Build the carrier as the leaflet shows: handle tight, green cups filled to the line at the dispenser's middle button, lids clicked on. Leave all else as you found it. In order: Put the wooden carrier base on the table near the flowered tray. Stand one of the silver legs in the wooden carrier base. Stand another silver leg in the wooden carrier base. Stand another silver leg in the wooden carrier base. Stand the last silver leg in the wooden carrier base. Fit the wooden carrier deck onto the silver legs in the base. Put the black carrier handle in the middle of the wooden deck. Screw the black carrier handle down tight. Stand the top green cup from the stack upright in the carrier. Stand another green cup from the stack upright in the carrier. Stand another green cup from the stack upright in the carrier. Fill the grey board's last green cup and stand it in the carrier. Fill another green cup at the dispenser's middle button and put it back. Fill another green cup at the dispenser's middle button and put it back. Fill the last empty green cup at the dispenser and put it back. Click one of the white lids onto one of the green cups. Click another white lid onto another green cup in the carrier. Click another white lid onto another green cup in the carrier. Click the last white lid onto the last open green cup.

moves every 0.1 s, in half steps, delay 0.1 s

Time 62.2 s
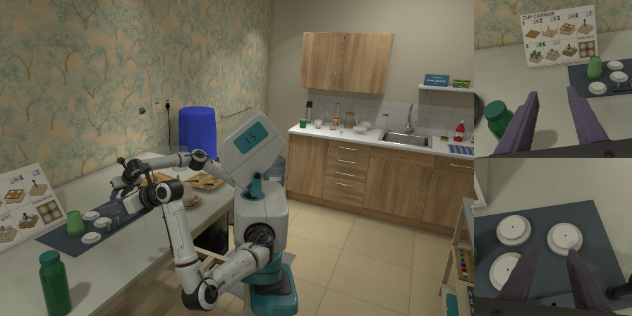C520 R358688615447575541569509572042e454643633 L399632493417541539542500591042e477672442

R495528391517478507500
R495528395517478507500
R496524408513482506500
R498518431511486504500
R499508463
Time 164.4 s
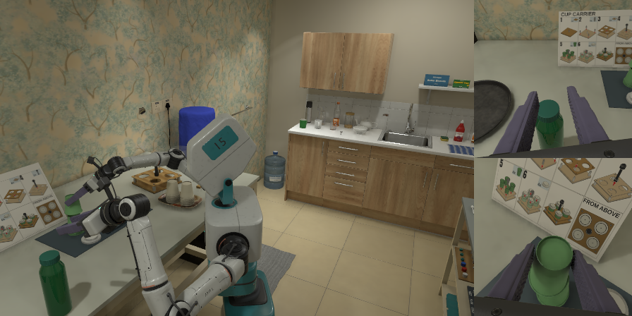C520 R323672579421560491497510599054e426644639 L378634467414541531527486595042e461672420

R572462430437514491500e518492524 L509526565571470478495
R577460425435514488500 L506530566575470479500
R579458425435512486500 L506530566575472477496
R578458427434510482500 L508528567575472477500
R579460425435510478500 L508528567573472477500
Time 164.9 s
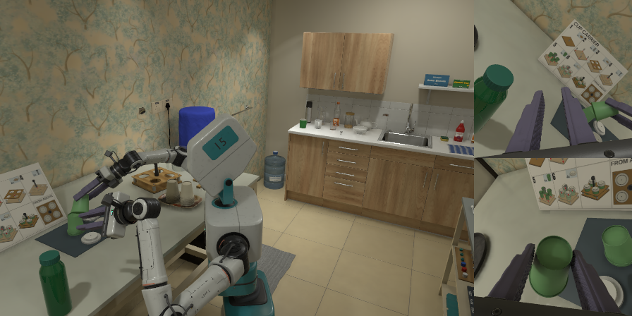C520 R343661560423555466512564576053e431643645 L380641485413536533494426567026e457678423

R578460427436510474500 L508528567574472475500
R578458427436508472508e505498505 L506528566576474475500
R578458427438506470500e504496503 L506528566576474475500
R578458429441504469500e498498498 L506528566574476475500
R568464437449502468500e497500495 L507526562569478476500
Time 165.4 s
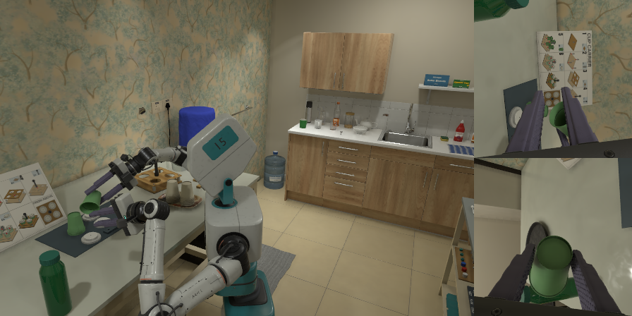C520 R365650540432545442536589526053e432643647 L383649503412532535465406499026e448684430

R552472450462502475500 L507522552559480478500
R529484473478500486500 L504514531535488486500
hold
R500500500
hold
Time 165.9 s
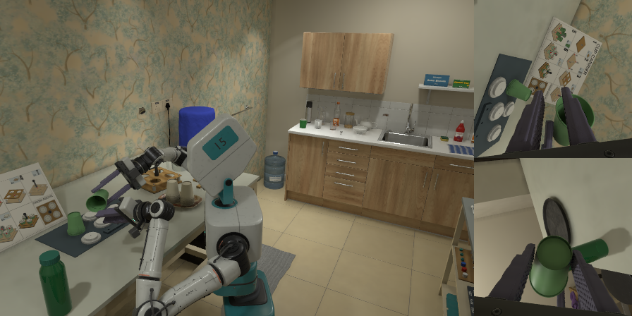C520 R374645531438539432550587505052e431643646 L384653512412531536456418463026e441689439

hold
hold
L487494518502500500500
L474490534
L471494537
L478498533
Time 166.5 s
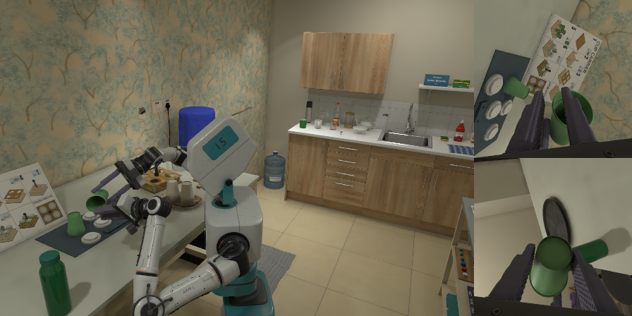C520 R374645531438539432550587505052e431643646 L380651517412531536456418463026e438688442

L489498518
hold
L500500500
L500500500500502500474
hold
hold
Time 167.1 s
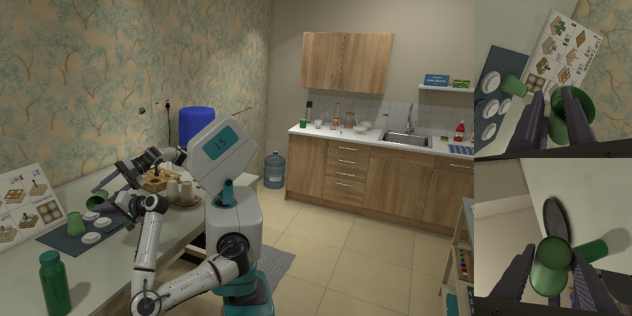C520 R374645531438539432550587505052e431643646 L378651520412531537456418463026e436687446

hold
L500500500
hold
R500502498500500500508
R500502498500500500508
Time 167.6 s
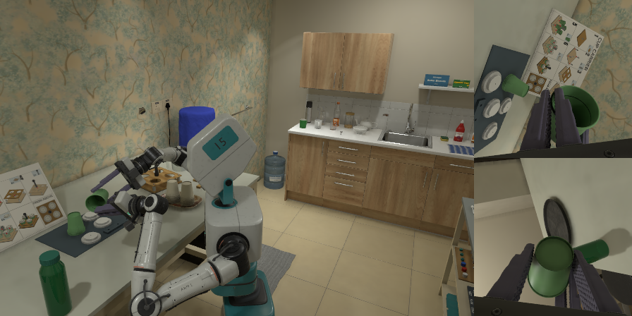C520 R374644531438539432550587504056e431643646 L378651520412531537456418463007e436687446

hold
R502502500502500498508
hold
R502502498502498500508
hold
hold
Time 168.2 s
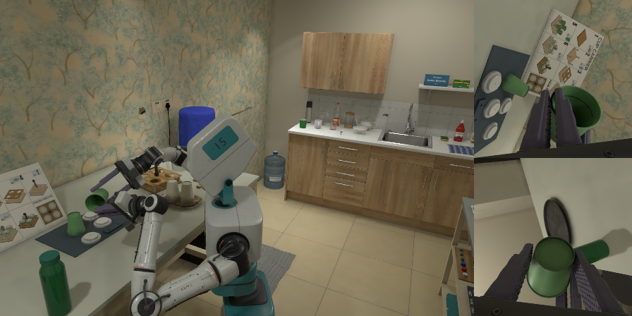C520 R374644531438539432549587504058e431643646 L378651520412531537456418463007e436687446

R500500500500500500500
hold
R500500500500500500508
hold
R500500500
hold
hold
hold
R500500500500500500517
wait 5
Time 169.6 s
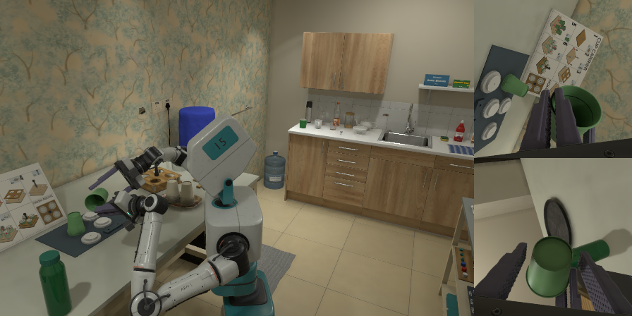C520 R374644531438539432550587504076e431643646 L378651520412531537456418463007e436687446

hold
R510496510 L505500493
R528488527 L516496481
R533484543504500503500 L523490462489504504500
R529488552511500506500 L526482446470512509500
R501514553523500516500 L524476433448522515500
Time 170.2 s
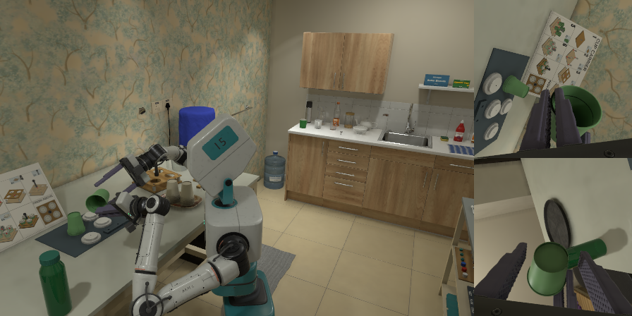C520 R378642537437539433549587505076e434643651 L381650516412531537457417466007e438687442

R462546554539500530500 L524474423433528522500
R437566556553500534500 L525472417426534525500
R433572555557502533500e501504504 L523470417424536527500
R435570553557502533500e500502502 L525468417424538529500
R435568555558500529500e496504499 L525470417426538529500
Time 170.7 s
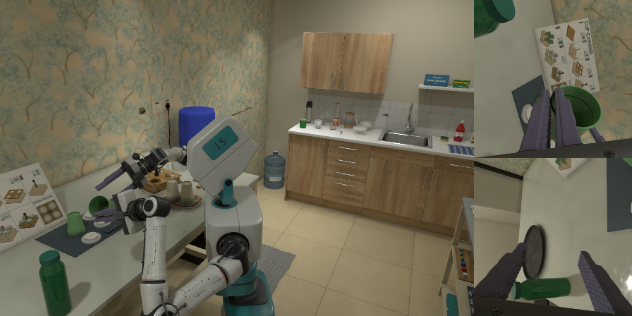C520 R369654552427545449526588539076e437646656 L388643495416536540475408531007e452680426

R435570557558500525500e493506495 L525470417426538529500
R435568555561500523500e488506490 L523470417426538529500
R437568556564498520500e484504485 L522472423432538528500
R437568556562498515500e483504483 L521476431440534526500
R437568556563500513500e482502478 L514484454458524517500
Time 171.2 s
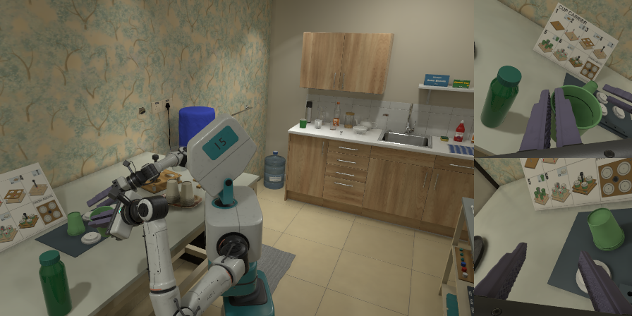C520 R351673567416548475507556582076e435647654 L394634473420542543518449584007e463675419

R439568556563500511500e479500472 L506494481481510507500
R444560551557498508500e479500472
R454550542548498505500
R473532528530500501500
R490512510512502500500
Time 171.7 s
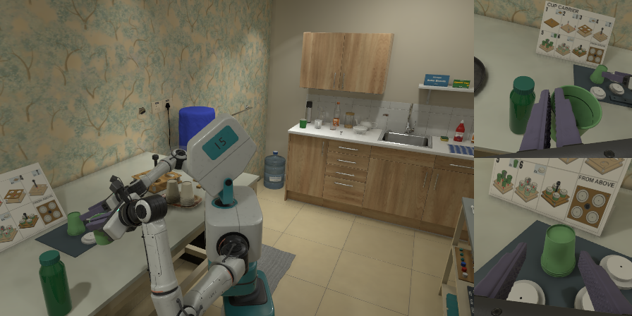C520 R335690581412547500502505600076e429648647 L396632467422544543531467589007e465673418

hold
R500500500500500500500
R500500500
R500500500500500500497
R490504500500500500496
R471510501
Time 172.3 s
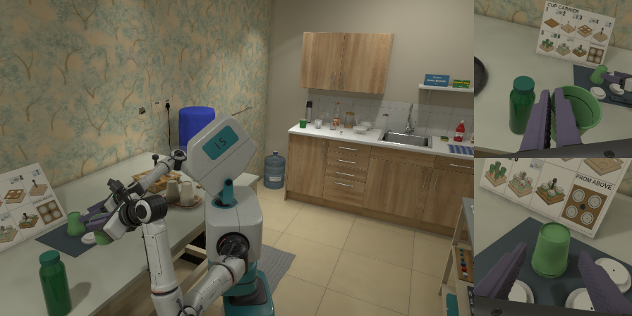C520 R334692583412547503503499600076e429648646 L396632467422544543531467589007e465674418

R457516500
R453518502498500500497
R455516502
R459514501500500500497e487508481
R471510501500500502500e491504484
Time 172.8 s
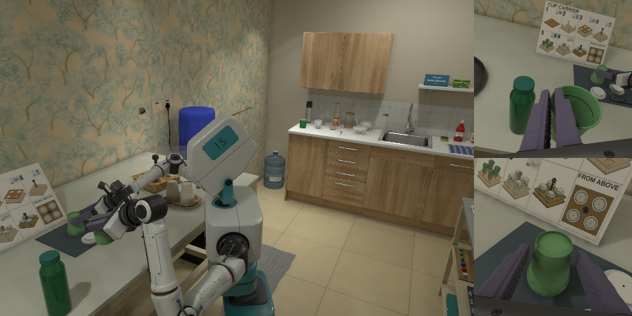C520 R322696583412547503503500600066e425651642 L396632467422544543531467589007e465674418

R487504502
R498500500
R500498500500500500497
R500500500500500500496
R500500500500500500497
